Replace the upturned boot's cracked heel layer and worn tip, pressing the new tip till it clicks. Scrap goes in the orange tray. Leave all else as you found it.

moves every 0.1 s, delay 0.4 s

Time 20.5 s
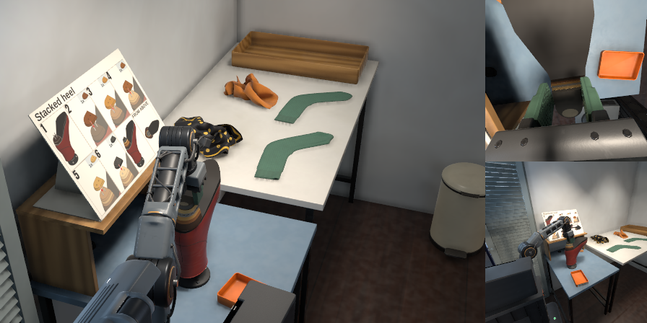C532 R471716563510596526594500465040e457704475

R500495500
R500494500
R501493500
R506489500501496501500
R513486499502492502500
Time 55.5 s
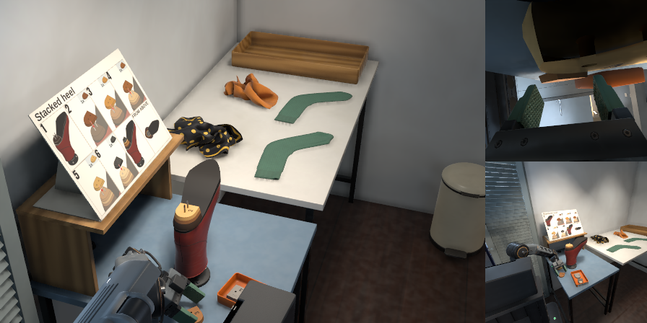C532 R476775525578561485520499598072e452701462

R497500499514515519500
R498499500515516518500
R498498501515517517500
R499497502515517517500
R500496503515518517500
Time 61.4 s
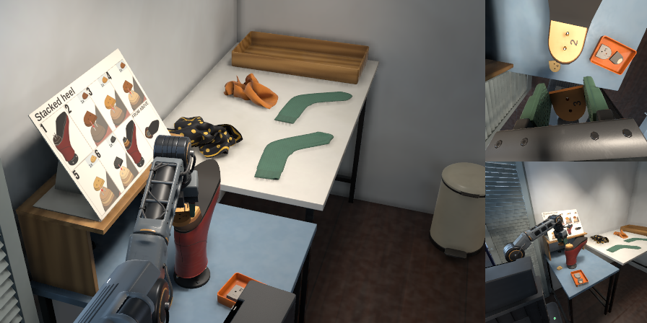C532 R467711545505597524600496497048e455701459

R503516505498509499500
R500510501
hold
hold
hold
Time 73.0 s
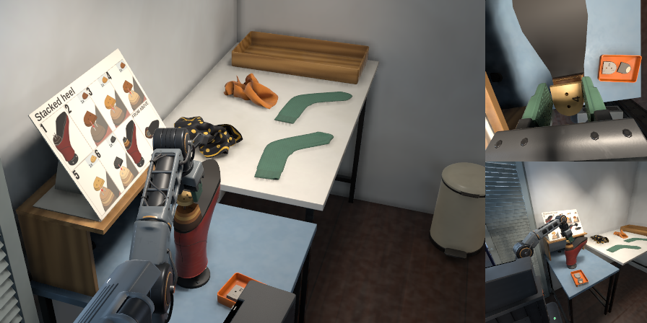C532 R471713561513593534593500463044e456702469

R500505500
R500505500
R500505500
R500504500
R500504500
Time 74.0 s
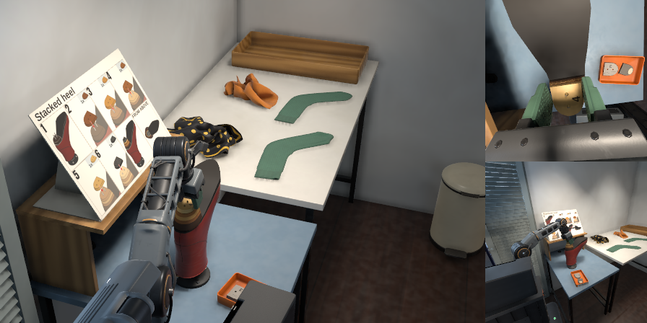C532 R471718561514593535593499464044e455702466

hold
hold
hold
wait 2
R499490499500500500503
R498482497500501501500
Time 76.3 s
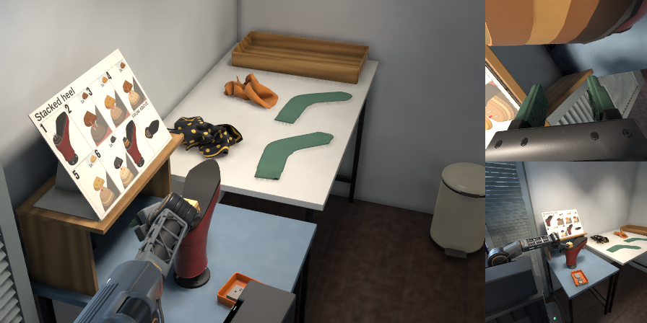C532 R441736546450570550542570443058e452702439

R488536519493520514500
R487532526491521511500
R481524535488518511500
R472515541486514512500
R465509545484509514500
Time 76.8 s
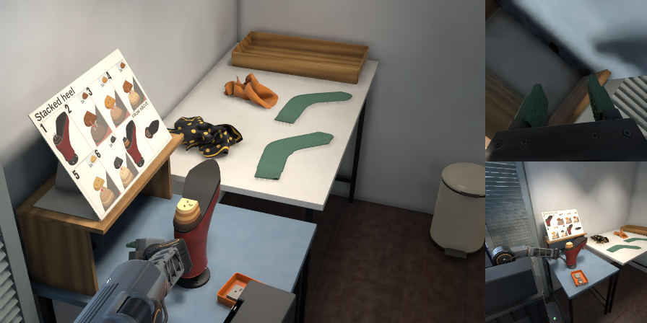C532 R433758552439553559494571430058e453701443

R461506545483505516500
R461505542481502518500
R463505538481499518500
R470504530484496516500
R475505523486495513500
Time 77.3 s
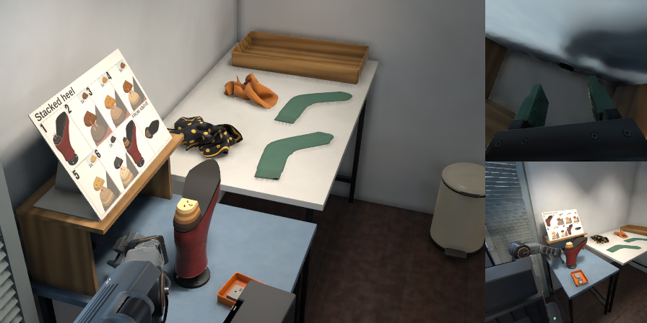C532 R419768572443555561459545421058e453701464

R480505517490496509500
R485506511494497506500
R491503506
R497501502499499501500
hold
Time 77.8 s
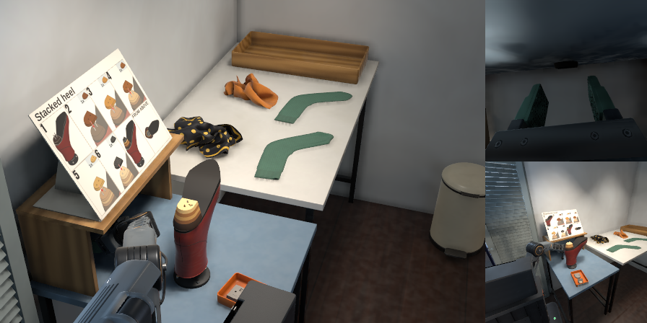C532 R402771589425553540455505411058e449711491

hold
R492504504501499500497
R484507507
R483509506
R487507505
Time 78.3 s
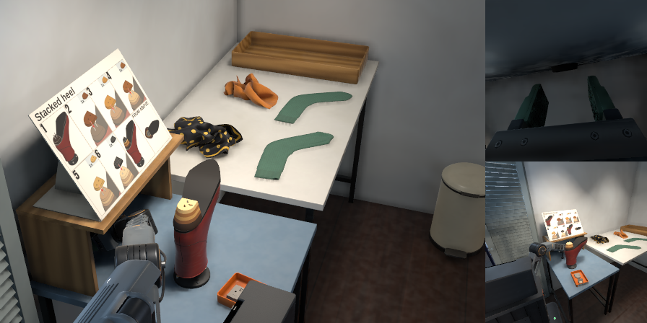C532 R399772591422552536457499410058e448714496

R490505505
R492503503
R496502501
R499503501
hold
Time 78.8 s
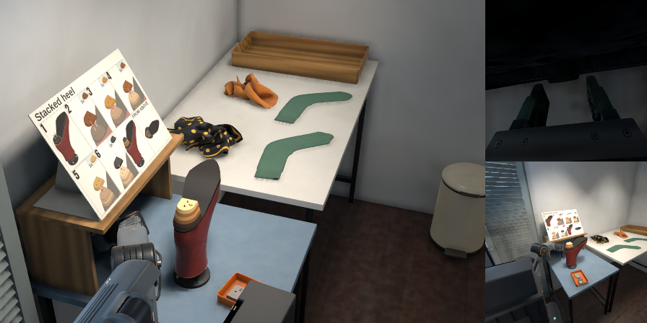C532 R392776594422551536458500409055e445717500

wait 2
R500500500500500500460
R500500500500500500460
R500500500500500500460
hold
R500500500500500500460
R500500500500500500460
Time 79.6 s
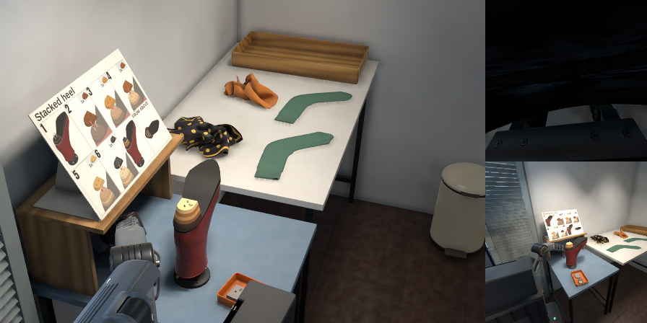C532 R390777595422551536458500409055e444719501

R500500500500500500490
R500500500500500500490
R500500500500500500490
R500500500500500500490
hold
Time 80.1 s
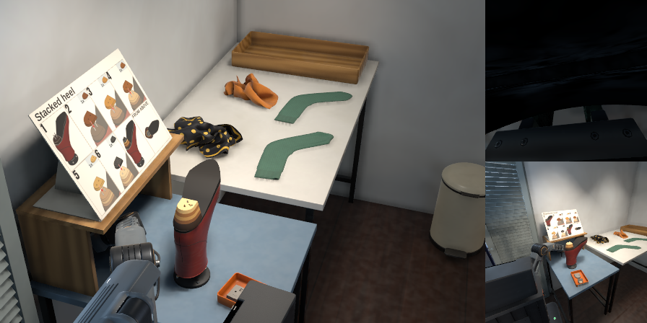C532 R390777595422551536458500409039e444719501

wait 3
R503494498
R507488497501500500500
R513485497507498499500
R518485497514495497500
R522487497520494493500
R522491499523495490500
R519495500523496488500
R518496500523497485500
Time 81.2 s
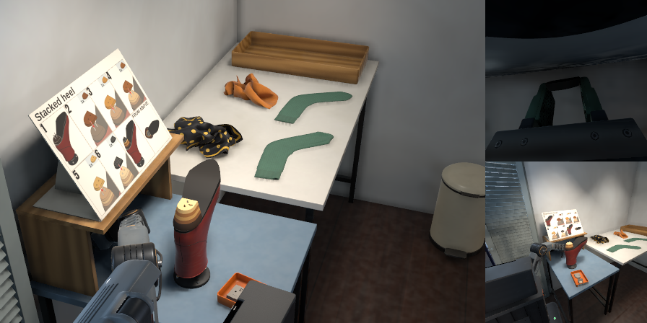C532 R395772594422550538460508409039e445716499

R517496499522497483500
R516496499521497481500
R515497500521497480500
R513497500519496480500
R513498500518495479500
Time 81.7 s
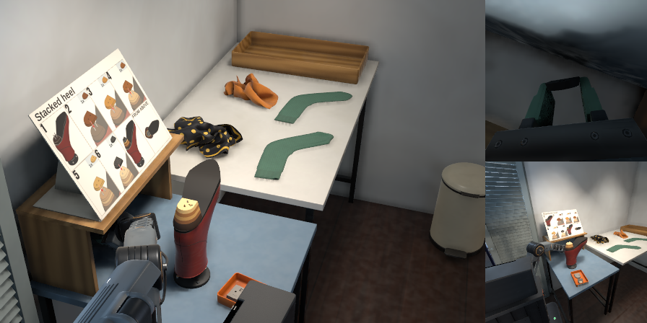C532 R406768593429547553475553419039e449711491

R512498499518494479500
R511499498517493478500
R510499497516492478500
R510500496514491478500
R510499495513491477500
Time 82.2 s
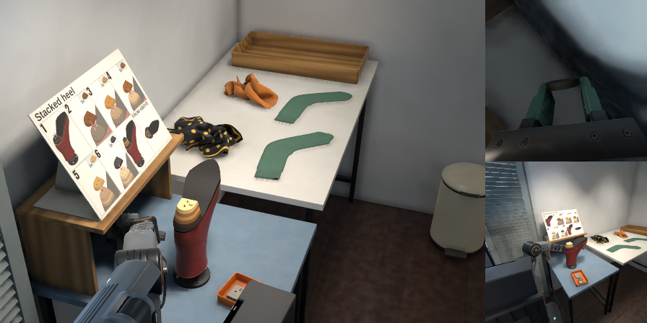C532 R414766593443549566507583445039e450708484

R509499492513490477500
R508498490512488477500
R508497488511487477500
R507495485510486478500
R507493481509485478500
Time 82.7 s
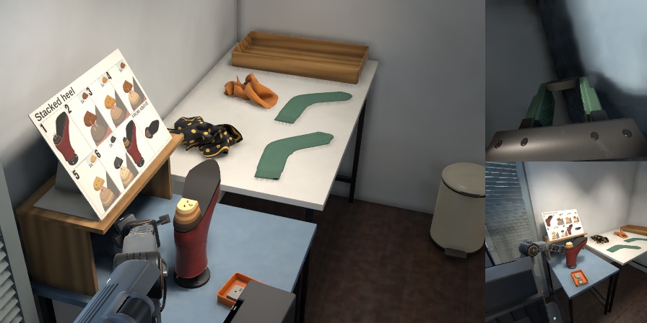C532 R419766591453551572551582474039e451706479

R508492477508483479500
R508489469505481481500
R509487463502479483500
R509485462501478482500
R510485465501478481500
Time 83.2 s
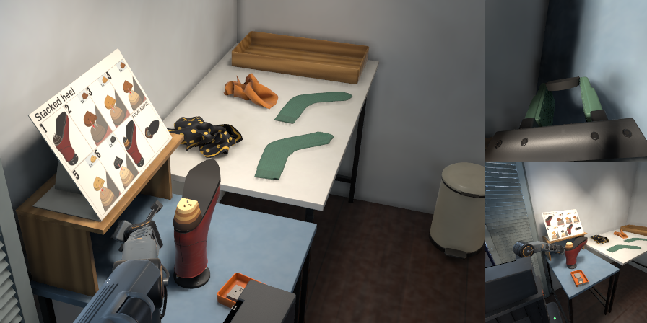C532 R423763582457556571583555507039e452703471

R509485471502480480500
R510485478504481480500
R510485483506481480500
R510485486507482480500
R510485488507482479500
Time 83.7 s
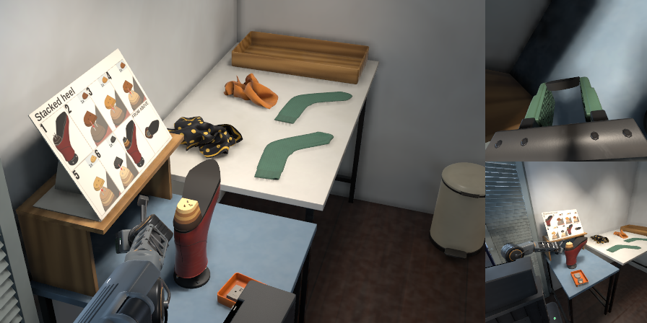C532 R429756563454568557587522544039e454700455

R510484489507483479500
R511484490507483478500
R512484491507484478500
R513483492506484478500
R513483492506484477500
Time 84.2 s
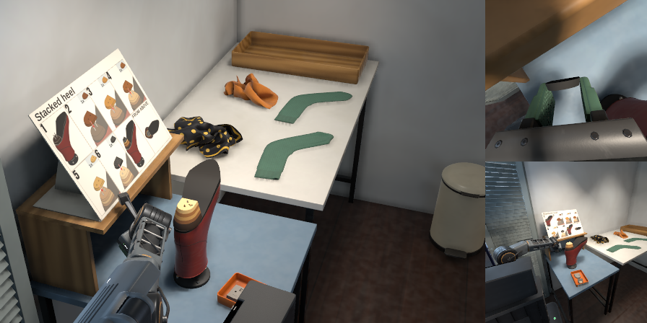C532 R434748554465578551567483572039e454701446

R514482493506485477500
R514481494506486477500
R515479495505486477500
R515478495505486476500
R516477496505485476500
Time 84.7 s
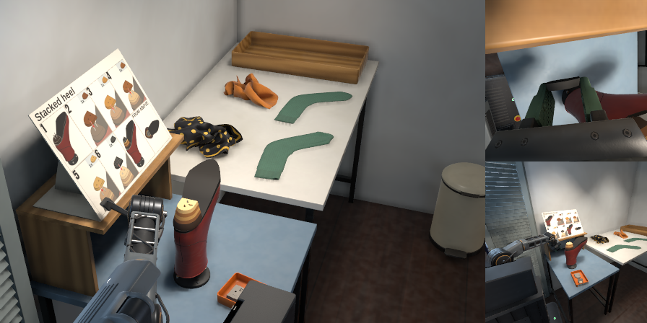C532 R441738549484583553528452583039e455701439

R516477496505486476500
R517476497505486476500
R517475498504486476500
R517477499503486476500
R517479500503485476500
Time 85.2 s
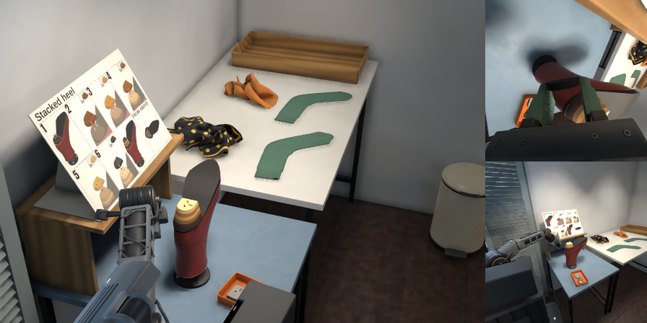C532 R450726546506580560480442579039e456702435

R517481502503485476500
R517483504503485476500
R517487507502485476500
R517491509502485477500
R516495511502486479500
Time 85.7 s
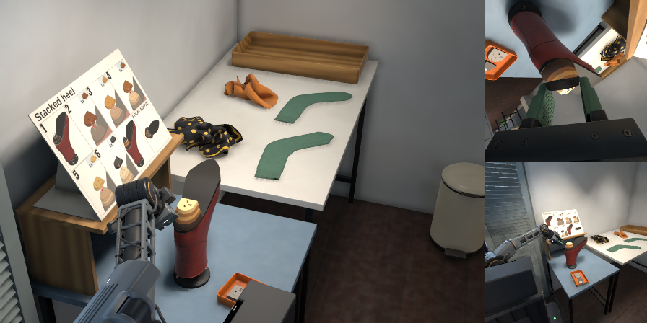C532 R460714545522569569436457564039e456703431

R514497511502488482500
R510500512501492486500
R506502512501495491500
R503502507500497495500
R501500502
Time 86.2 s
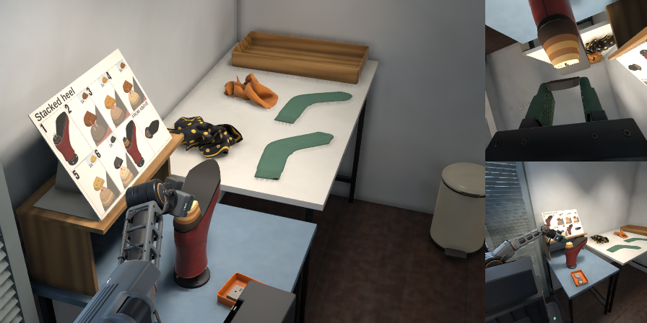C532 R469708550529555578409490541039e454704430

hold
R500500500
R500501501500500501500
R500502507495500503500
R501504513490500504500
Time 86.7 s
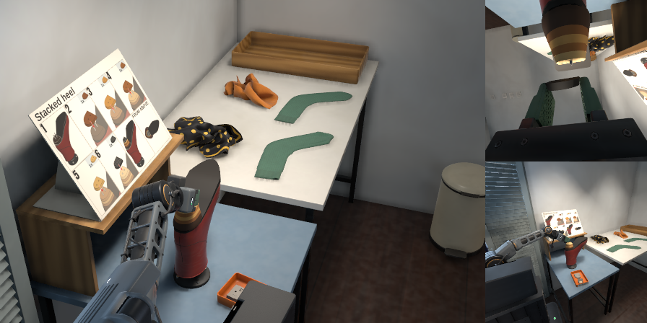C532 R471709554530551580406501534039e454703432

R501506517487500505500
R501506517486500505500
R501505514489500505500
R500503510492500504500
R500501506495500502500
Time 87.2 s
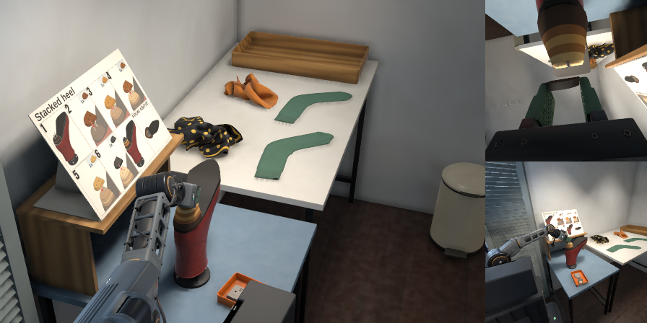C532 R471710558527561575406500534039e453702437

R500501504
R500501501499500500500
R500502500
R500503500
R500503500
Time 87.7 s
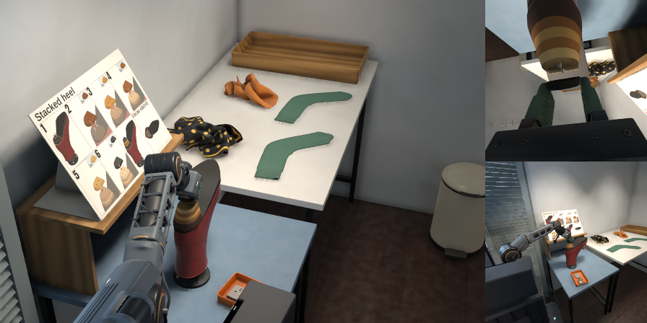C532 R472712564522574564406499534039e454700452

R500504500
R500504500
hold
hold
R500503500
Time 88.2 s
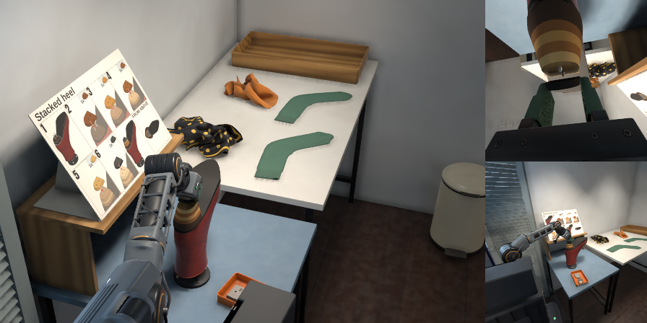C532 R472713564522574563406499534040e454700452

R500505500
R500507500
R500510500
R500512500
R500514500
hold
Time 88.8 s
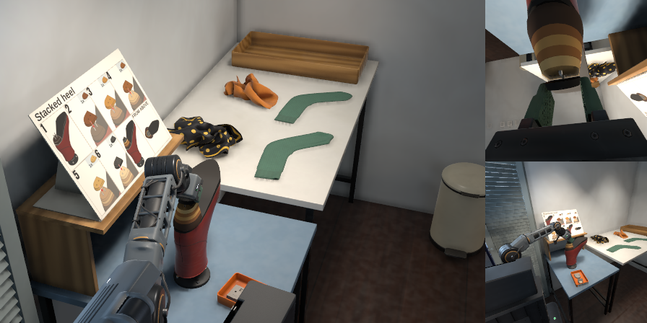C532 R472714564522574564406499534040e454700451

hold
R500516500
R500518500
hold
hold
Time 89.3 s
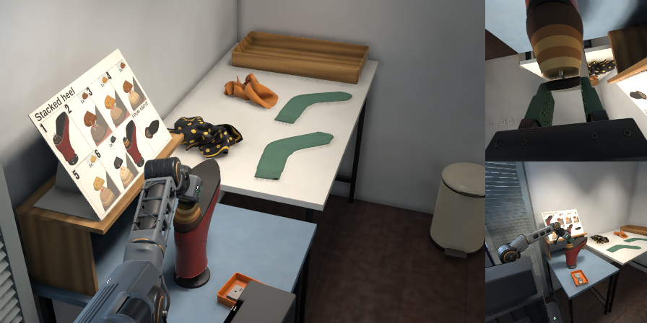C532 R472714564523572566406498534040e454700450

R500520501
R500522501
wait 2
R500506501
R500492501
R501481498
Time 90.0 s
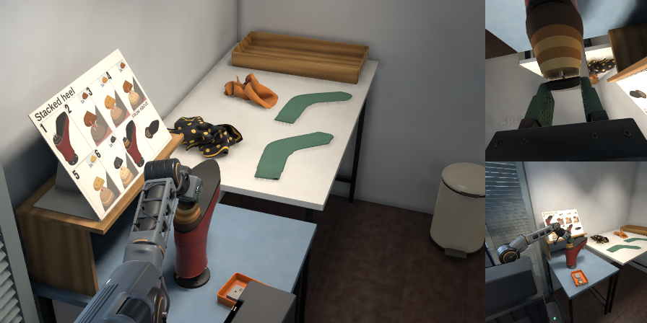C532 R472714563523571567406498534040e454700450

R502477493
R504486486
R506495482
R503503491
R499509502
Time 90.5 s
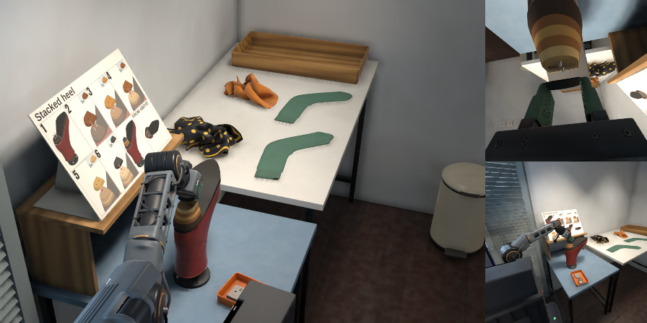C532 R472710563522574563406499534040e454701453

R498507505
hold
R500500500
hold
R500501501501501500500
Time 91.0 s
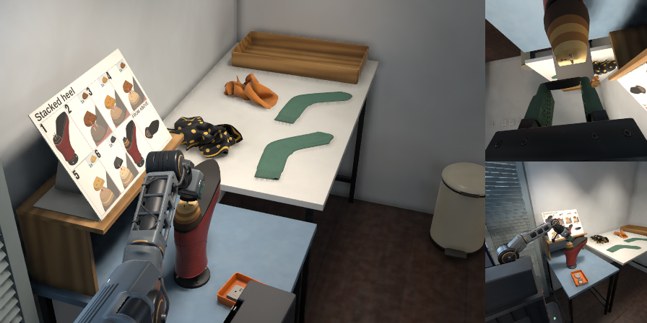C532 R473708558522574563406499534040e454701449

R498503503507501497500
R496506506513500495500
R495506505513500495500
R495505505511500496500
R497503503507500497500
R499502502504500498500
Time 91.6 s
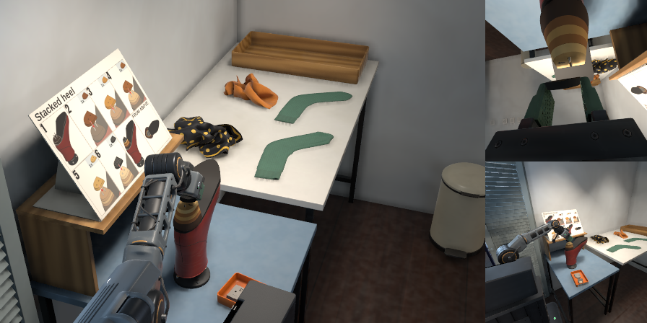C532 R473709560524571566406499535040e454701447

R499502501
R500503500
R500504500
R500503500
R500503500
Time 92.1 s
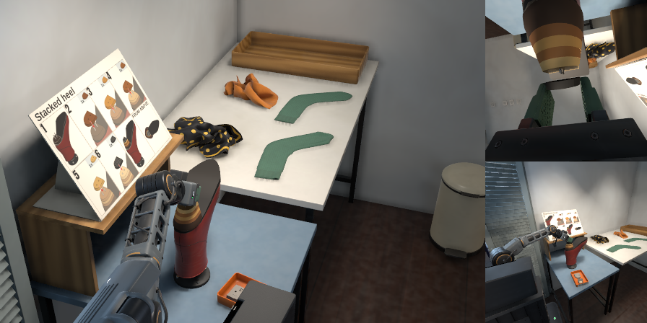C532 R471712562529557577406500535040e454701441

R500503500
R500502500
hold
hold
R500503500
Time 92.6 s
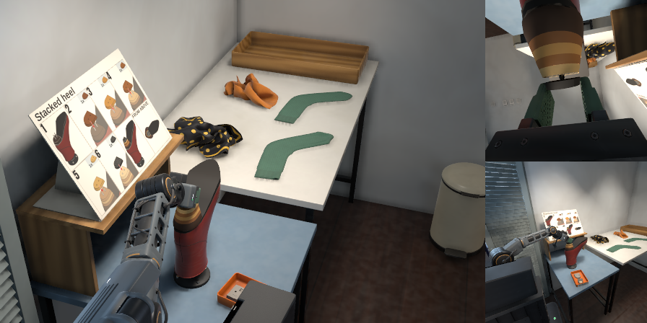C532 R471713562529556577406500535040e454701441

R500505500
R500507500
R500509500
R500511500
R500512500
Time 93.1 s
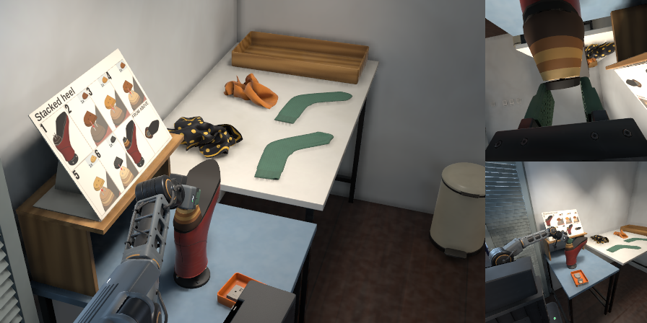C532 R471714562529556578406500535040e454701441

hold
R500512501
hold
hold
R500507501
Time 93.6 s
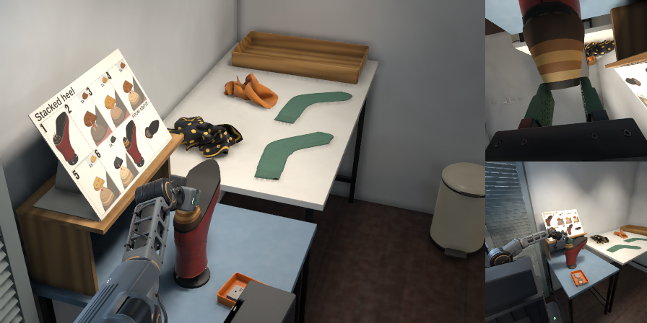C532 R471714562529554579406500535040e454701440

R500503501
R500500501
R500499500
R500499500
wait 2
R500499500500500500511
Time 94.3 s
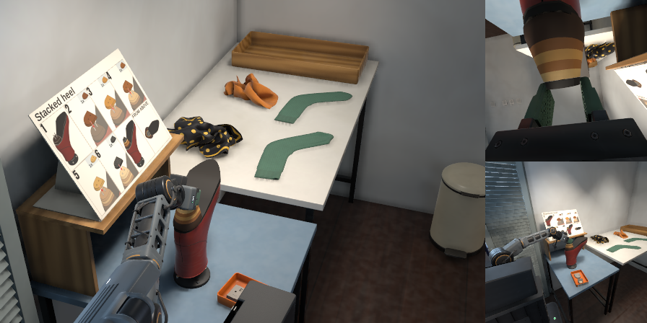C532 R471714562529556578406500535040e454701441

hold
hold
hold
hold
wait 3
R498494495500500500540
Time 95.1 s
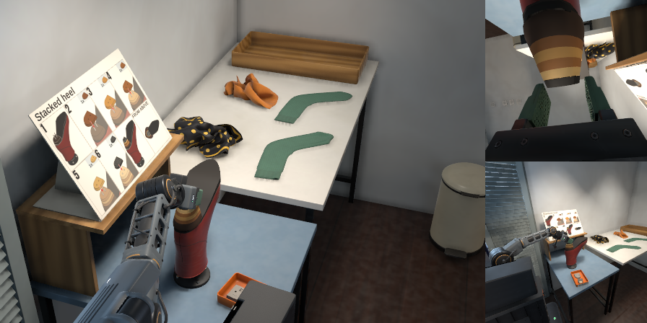C532 R471714562529556577406500535051e454701441

R496486489500500500540
R495479481500500500540
R496475476499500500540
R497472472499500500540
R498473472500500500500
R499477477501500500500
R499484484
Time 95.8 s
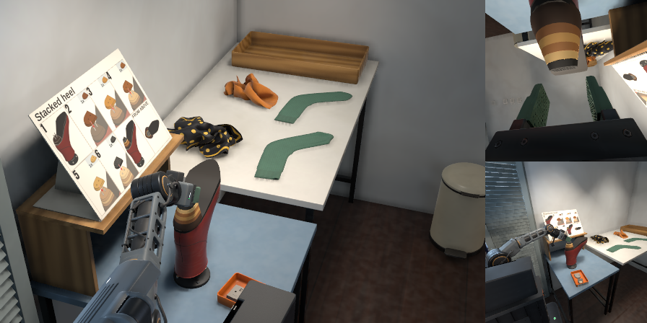C532 R469707556529556577406500535059e454702437

R499492493
R500497498
R500500500
hold
hold
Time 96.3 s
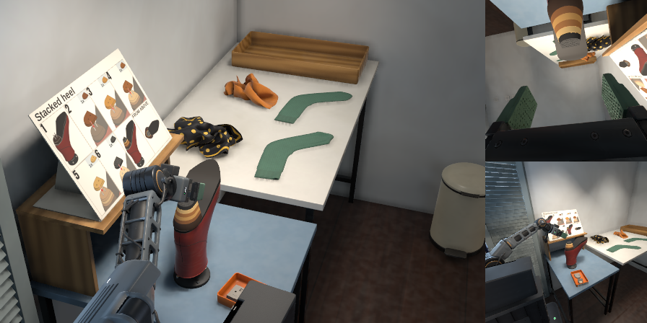C532 R468696543529556578406500535094e454704429

hold
hold
hold
hold
hold
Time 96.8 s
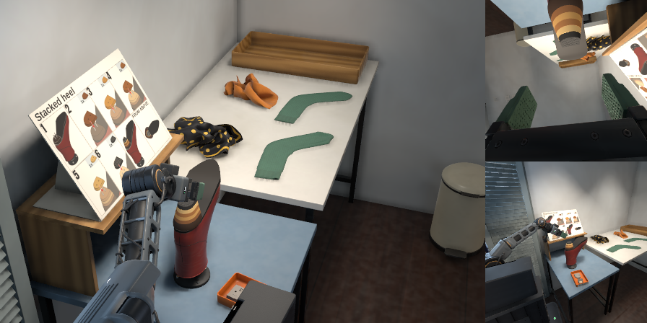C532 R468695543529556577406500535094e454704429

hold
hold
hold
hold
hold
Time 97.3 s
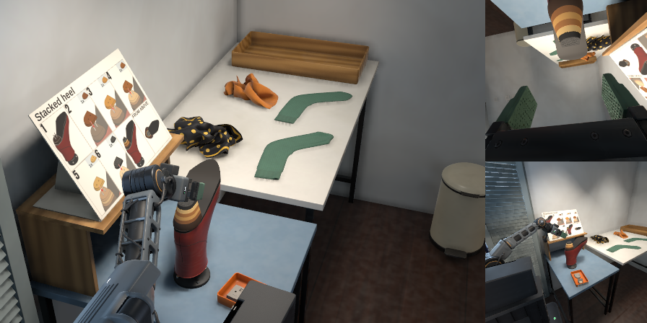C532 R468695543529556577406500535094e454704429

done
